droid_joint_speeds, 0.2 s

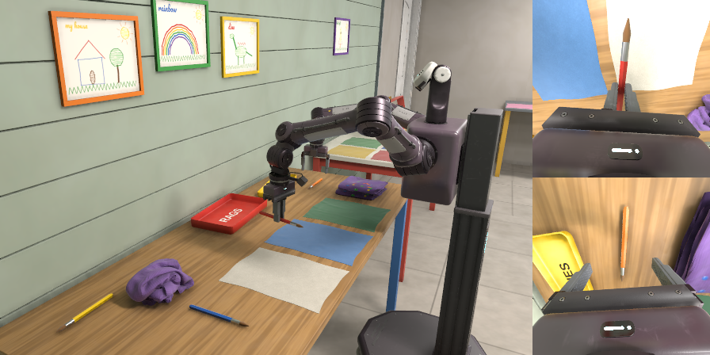R joints 108 21 -130 51 -73 34 21, 643 -266 862, 1 1 -100, -99 -17 -1, 110. L joints -15 127 1 99 -66 32 102, 429 479 922, 0 0 -100, 17 98 0, 12. Torso joints 611. Base. Camera -216 1634 1486, 49 -82 -31, -86 -52 0

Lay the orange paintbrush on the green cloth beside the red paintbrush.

[-0.11, -0.03, -0.03, -0.26, -0.11, 0.06, 0.21, 0.00, 0.00, 0.00, 0.00, 0.00, 0.00, 0.00, 0.00, 0.92, 0.000, 0.000, 0.000, 0.00]
